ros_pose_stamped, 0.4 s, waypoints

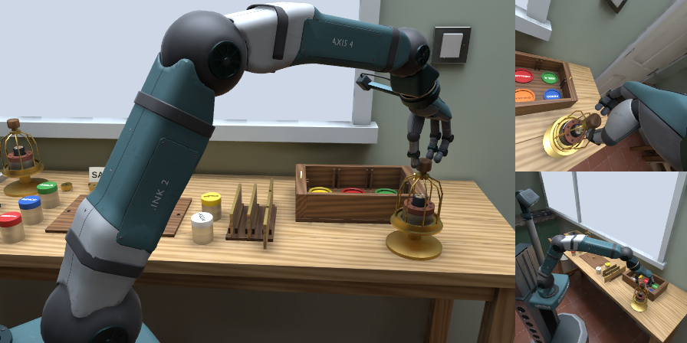R 699 -1 193, 0 0 -100, 100 -2 0, 40, tips 15 19 124, 24 74 125, 6 74 125. Camera -57 -495 516, 55 74 -38, 80 -60 -1
pose: {position: {x: 0.6994, y: -0.0008, z: 0.1934}, orientation: {x: 0.716, y: 0.698, z: 0.000, w: 0.000}}
gripper: {position: 0.0396}
thumb: {thumb_x: 0.0149, thumb_y: 0.0194, thumb_z: 0.1243}
index: {index_x: 0.0239, index_y: 0.0741, index_z: 0.1254}
middle: {middle_x: 0.0064, middle_y: 0.0739, middle_z: 0.1251}

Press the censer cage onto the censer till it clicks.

pose: {position: {x: 0.6555, y: 0.0008, z: 0.2485}, orientation: {x: 0.716, y: 0.698, z: 0.000, w: 0.000}}
gripper: {position: 0.0399}
thumb: {thumb_x: 0.0147, thumb_y: 0.0195, thumb_z: 0.1243}
index: {index_x: 0.0240, index_y: 0.0745, index_z: 0.1254}
